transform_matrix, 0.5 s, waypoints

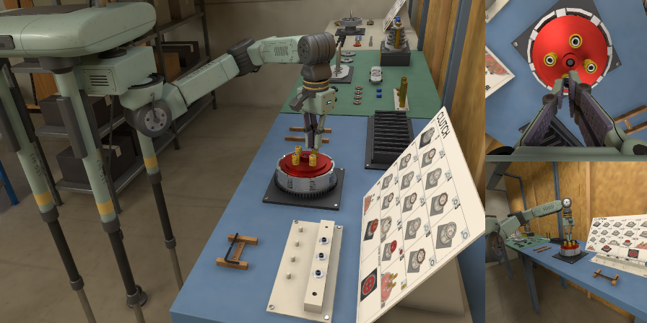R 711 17 133, 0 0 -100, -82 57 0, 7. Base. Camera 834 -919 605, -29 82 -49, 95 29 -8
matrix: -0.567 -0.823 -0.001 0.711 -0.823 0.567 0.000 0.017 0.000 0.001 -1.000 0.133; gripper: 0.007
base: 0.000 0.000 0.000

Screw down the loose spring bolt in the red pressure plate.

matrix: -0.451 -0.893 -0.002 0.711 -0.893 0.451 0.000 0.018 0.000 0.002 -1.000 0.133; gripper: 0.019
